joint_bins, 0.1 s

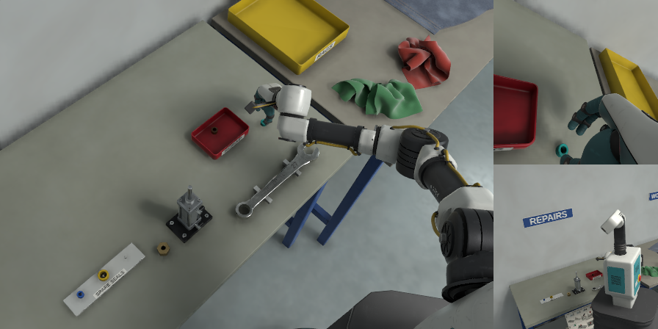R joints -8 56 77 23 -56 70, 346 -684 50, 0 0 -100, 41 -91 0, 34, tips 15 22 124, 24 71 126, 6 71 126, -10 40 66, -21 39 60. Torso joints 423. Base. Camera 408 134 1157, -3 -50 -86, -99 -13 11

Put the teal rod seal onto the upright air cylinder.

129 126 125 126 131 126 64 128 128 128 128 128 128 128 128 128 128 128 128 128 128 128 128 128 128 128
